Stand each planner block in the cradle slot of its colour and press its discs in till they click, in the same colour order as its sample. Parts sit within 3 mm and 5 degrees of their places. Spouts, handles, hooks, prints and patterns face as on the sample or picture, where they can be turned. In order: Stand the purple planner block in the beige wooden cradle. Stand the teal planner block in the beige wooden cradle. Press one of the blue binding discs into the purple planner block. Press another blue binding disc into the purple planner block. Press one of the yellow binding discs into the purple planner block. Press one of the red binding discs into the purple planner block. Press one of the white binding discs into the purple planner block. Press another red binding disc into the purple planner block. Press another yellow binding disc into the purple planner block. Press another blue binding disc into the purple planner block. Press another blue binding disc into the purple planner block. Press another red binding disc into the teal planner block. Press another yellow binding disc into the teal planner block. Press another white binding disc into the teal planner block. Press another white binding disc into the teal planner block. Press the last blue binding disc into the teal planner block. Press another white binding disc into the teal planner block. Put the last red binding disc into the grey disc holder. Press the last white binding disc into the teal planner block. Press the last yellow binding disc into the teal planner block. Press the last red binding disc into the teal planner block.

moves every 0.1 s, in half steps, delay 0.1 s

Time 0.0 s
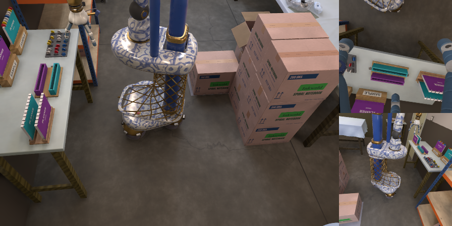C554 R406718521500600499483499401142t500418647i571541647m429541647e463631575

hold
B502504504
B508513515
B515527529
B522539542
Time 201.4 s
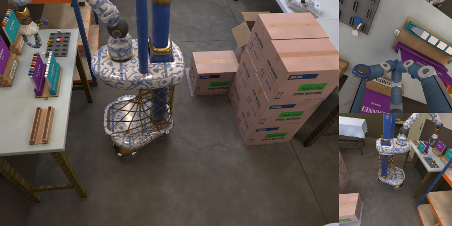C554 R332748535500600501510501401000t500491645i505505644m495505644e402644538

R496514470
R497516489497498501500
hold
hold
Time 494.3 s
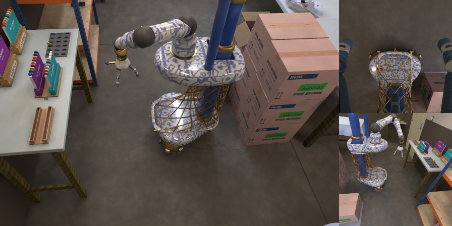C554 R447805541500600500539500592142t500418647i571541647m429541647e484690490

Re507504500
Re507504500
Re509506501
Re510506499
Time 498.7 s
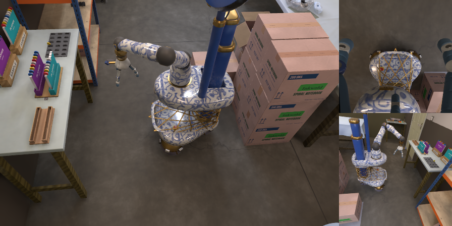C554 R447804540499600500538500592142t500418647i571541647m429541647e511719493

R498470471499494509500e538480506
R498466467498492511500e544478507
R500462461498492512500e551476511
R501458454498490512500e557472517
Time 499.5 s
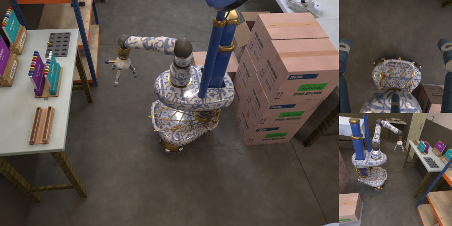C554 R446788524483598496527508596142t500418647i571541647m429541647e531709499

R514448443489488512500e558464556
R517450445487488511500e553464565
R519452446485490510500e546466573
R519458446484490507500e535468580
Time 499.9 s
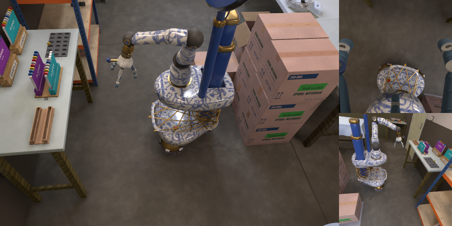C554 R449777512475596487517518597142t500418647i571541647m429541647e544702510

R521464447482488503500e521468584
R521472447483488502500e508470583
R527478444485484498500e499476578
R535482439489480496500e491482571
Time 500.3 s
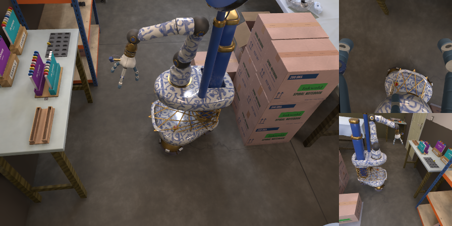C554 R453769500473593474509530595142t500418647i571541647m429541647e549695526

R543486437492476493500e485486563
R546492436495474493500e477488556
R546500439498474492500e468490548
R548506440499474490500e461492540
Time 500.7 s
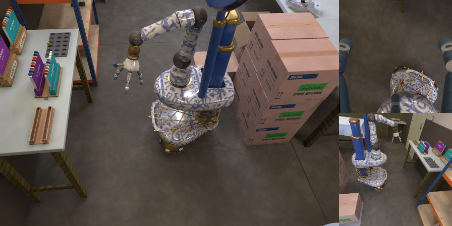C554 R462766487481592465495535594142t500418647i571541647m429541647e547692540

R550512441502474489500e456494528
R550518441503476490500e453496517
R552524442505476491500e453498505
R555528444508476491500e455500495
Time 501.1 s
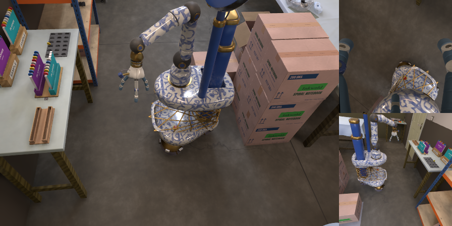C554 R472769475494593464481535592142t500418647i571541647m429541647e538691546

R556532447509476492500
R558536450510476494500
R559540453511478497500e469506470
R560540456513478498500e476508461
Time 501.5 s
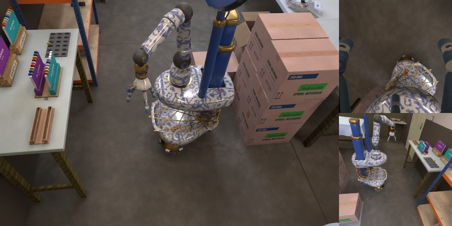C554 R484776463505595470467530590142t500418647i571541647m429541647e529691543

R562542457514478499500e482508455
R560542463515480502500e488510456
R557540468513480505500e494510458
R556538470513480505500e501510459
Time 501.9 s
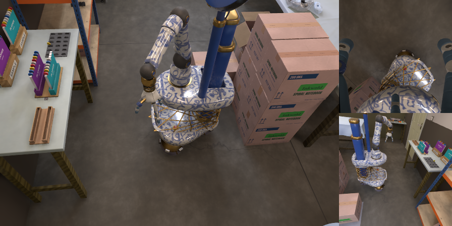C554 R496784455509598481454521586142t500418647i571541647m429541647e525693535

R553534475511482504500e505510459
R549532479510484506500e510510462
R545530482509486508500e513508466
R541528484508488507500e515508470
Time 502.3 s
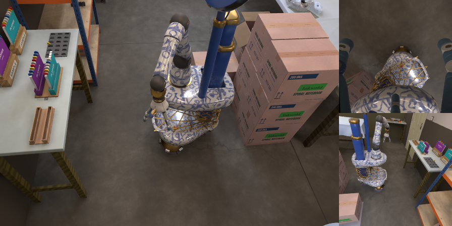C554 R507792450507599491442511581142t500418647i571541647m429541647e525695526

R536524489508488507500e516508472
R533518491506490506500e516506477
R527516493504490505500e513506482
R520512493504492505500e512506486
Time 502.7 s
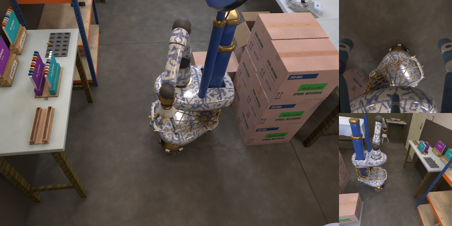C554 R515797448503600498435504576142t500418647i571541647m429541647e528697520

R516510496502494504500
R511506497
hold
hold
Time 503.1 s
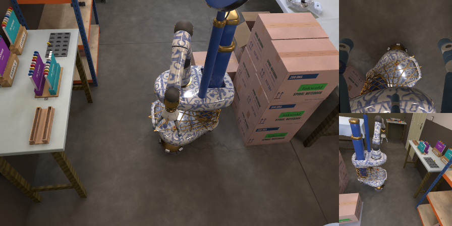C554 R519800447500600499432500573142t500418647i571541647m429541647e530698518

hold
R510512503502498501500
R523530508502494501500
R539552513500490500500
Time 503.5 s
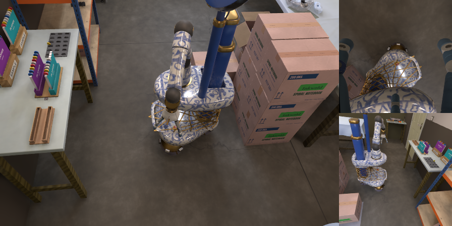C554 R520801447500600500431500573142t500418647i571541647m429541647e530698517

R550566517500488500500
R560578520500486500500
R564582521500484500500
R564584521498484499500
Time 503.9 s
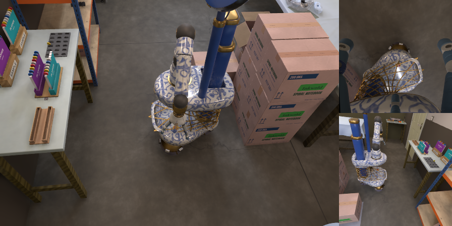C554 R531816450500600500425499566142t500418647i571541647m429541647e532700513

R564584521498484499500
R565584523500484500500
R565584523500484500500
R564584521498486499500
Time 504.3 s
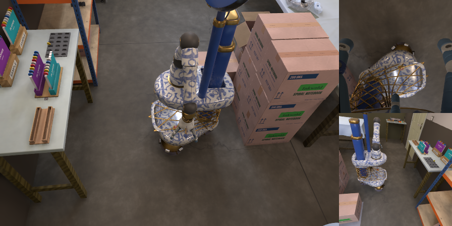C554 R545834455499600500418499557142t500418647i571541647m429541647e537705504

R564584521498486499500
R564584521500484500500
R563584522500484500500
R560580520498486499500
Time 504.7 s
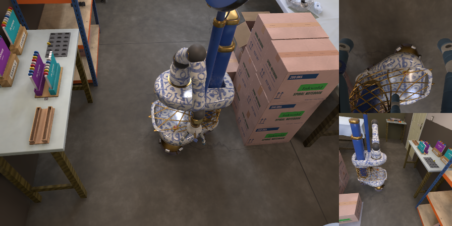C554 R558852459499600500412499547142t500418647i571541647m429541647e546714494

R556572518498486499500
R543556513498488499500
R529538510
R513518505498498499500
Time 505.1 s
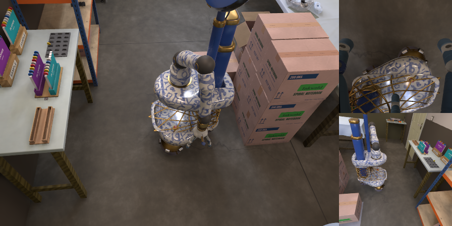C554 R569866463499600500408499539142t500418647i571541647m429541647e558725487

hold
hold
hold
hold
R505508507506500501500
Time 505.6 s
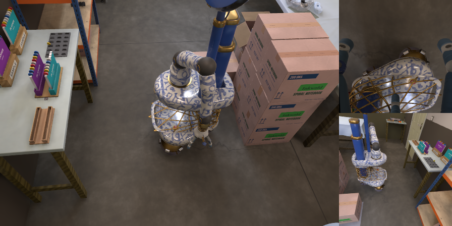C554 R570867463499600499408500539142t500418647i571541647m429541647e560727486

R509516517512500502500
R511524525517500503500
R511528529520500502500
R513532530522500501500
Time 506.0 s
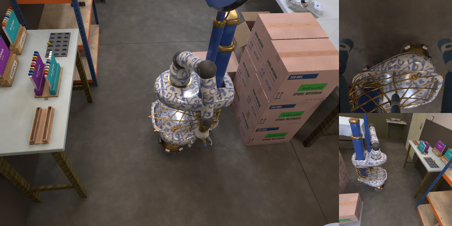C554 R572871467498600508408495539142t500418647i571541647m429541647e561730484

R513532533524500502500
R513532533524500502500
R512532532521500503500
R513532530521500503500
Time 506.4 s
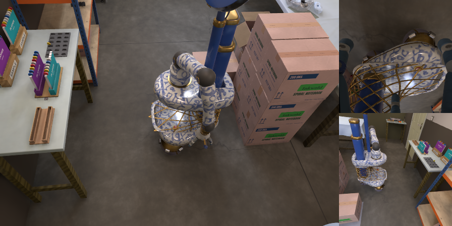C554 R574878474496597525408487537142t500418647i571541647m429541647e561738479

R514530531521500503500
R514532531522500501500
R513532533522500501500
R513532533521500503500
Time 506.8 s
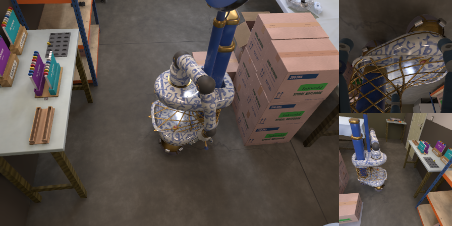C554 R577884481494592540408479534142t500418647i571541647m429541647e562748475

R512532532521500503500e500558484
R513532530521500503500
R513532530521500503500
R512528528518500501500
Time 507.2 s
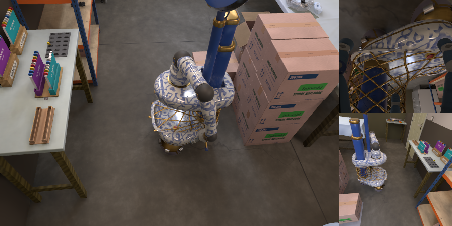C554 R580891488492584554409472530142t500418647i571541647m429541647e563760472

R509520521513500501500
R505510512
R502504504503500499500
hold
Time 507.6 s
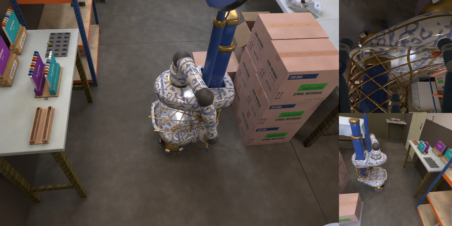C554 R581895492491579560409469528142t500418647i571541647m429541647e564768471

hold
hold
R500500500
Re503502499
R500502500
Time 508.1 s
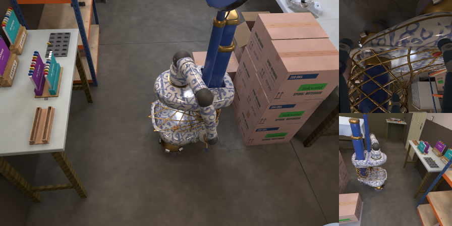C554 R581895492492579561409469528142t500418647i571541647m429541647e563769471

Re503502499
Re503502499
Re504498500
Re503500502
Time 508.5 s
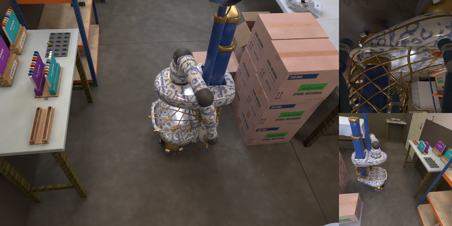C554 R581895492492579561409469528142t500418647i571541647m429541647e564769471

Re501498503
Re499498502
Re501500503
Re501500505
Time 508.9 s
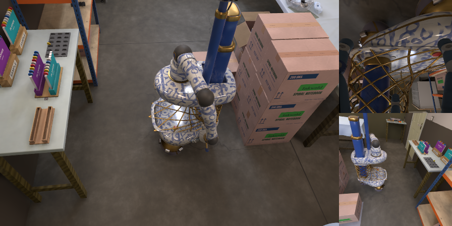C554 R581895492492579561409469528142t500418647i571541647m429541647e564769471

Re501500505
R500498500e500498507
Re500498507
hold
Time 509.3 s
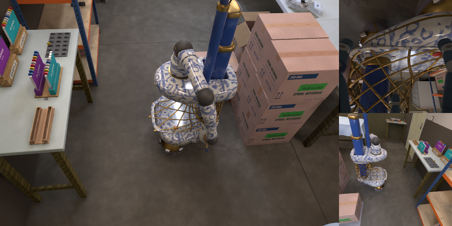C554 R581895492492579561409469528142t500418647i571541647m429541647e565769473

Re501498503
R500498500
hold
hold
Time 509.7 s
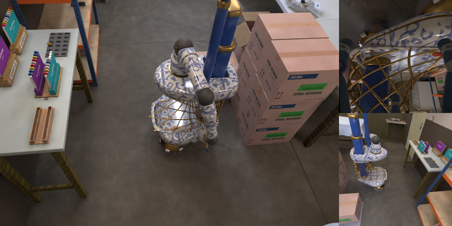C554 R581895492492579561409469528142t500418647i571541647m429541647e565769473

hold
Rt500499499m499500499
Rt500493496i506504497m494504497
Rt500483490i515509491m485509491
Rt500477484i521512485m479512485
Rt500480484i519511485m481511485
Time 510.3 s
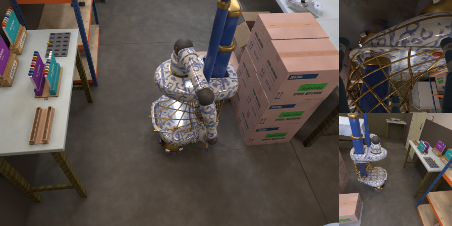C554 R581895492492579561409469528142t500411643i577545644m423545644e565769473

hold
hold
hold
hold
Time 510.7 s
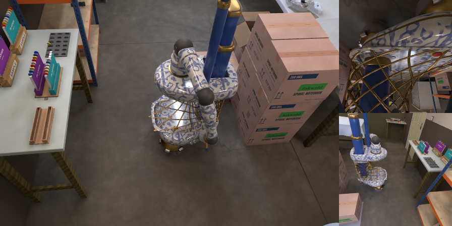C554 R581895492492579561409469528142t500391627i595555629m404555629e565769473

R500502500i500500499
R500514500e500516500
R500530500e500532500
R500540500e500542500
R500540500e500540500
